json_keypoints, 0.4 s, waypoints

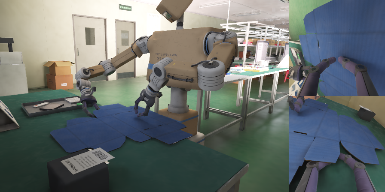R 473 -178 816, 18 81 -55, 96 -4 26, 3, tips 0 -10 146, 0 10 147. L 311 -13 837, 4 -58 -81, 2 81 -58, 4, tips 0 11 146, 0 -10 147. Base. Camera 950 749 1159, -65 -73 -23, -75 66 1
{"right": {"points": [451.2, -275.2, 881.9, 462.0, -177.1, 812.8, 484.1, -177.9, 818.8], "thumb": [0.0, -10.1, 146.1], "index": [0.0, 9.5, 146.5]}, "left": {"points": [306.0, 56.5, 934.7, 311.2, -3.2, 830.1, 310.8, -22.9, 844.1], "thumb": [0.0, 10.9, 146.3], "index": [0.0, -10.0, 146.8]}, "base": [0.0, 0.0, 0.000]}

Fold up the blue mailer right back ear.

{"right": {"points": [451.1, -275.1, 881.7, 460.8, -177.0, 812.2, 485.1, -177.9, 818.8], "thumb": [0.0, -12.0, 147.0], "index": [0.0, 9.8, 146.9]}, "left": {"points": [349.1, 41.7, 913.4, 355.2, -22.8, 811.7, 354.7, -41.6, 826.4], "thumb": [0.0, 10.5, 146.2], "index": [0.0, -10.5, 146.6]}, "base": [0.1, -0.1, 0.000]}
